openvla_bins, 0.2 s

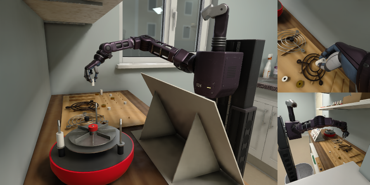R -262 -69 1015, 3 98 17, -85 11 -51, 10, tips 13 26 104, 20 47 105, 6 49 105, -8 35 47, -18 35 43. Base. Camera 375, 2 -97 -25

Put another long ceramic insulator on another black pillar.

130 122 93 127 117 126 0 128 130 127 128 128 128 128 128 128 127 129 127 128 128 128 128 128 128
